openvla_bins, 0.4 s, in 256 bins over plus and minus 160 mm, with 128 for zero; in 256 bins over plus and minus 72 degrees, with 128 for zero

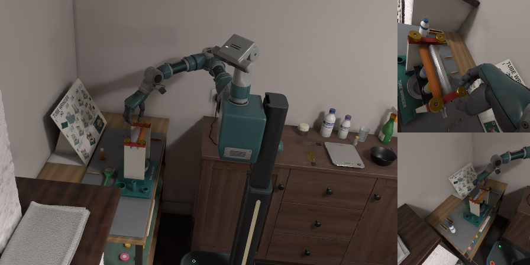R -294 -57 1827, -10 84 53, -78 27 -57, 29, tips 15 25 124, 24 69 125, 7 69 126, -10 40 65, -21 38 58. Base. Camera 1194, 10 -85 -52

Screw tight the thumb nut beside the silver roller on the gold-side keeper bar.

126 128 127 128 129 128 50 128 131 128 128 123 128 128 127 128 128 128 128 128 128 128 128 128 128
